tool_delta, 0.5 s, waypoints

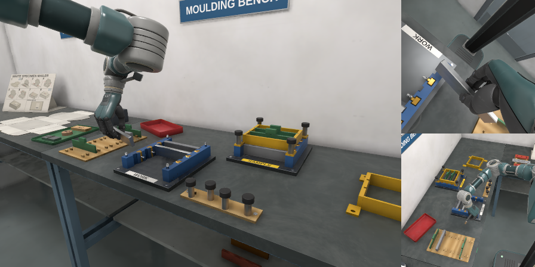R -284 240 781, 16 96 25, -46 30 -84, 4, tips 18 40 123, 20 61 126, 4 57 125, -12 52 121, -27 53 109. Base. Camera 347, -1 30 95, 100 3 0

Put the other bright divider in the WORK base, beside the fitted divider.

R626483510501501495496t497532483i500471486m500489494r501496498l500501500 B500500500
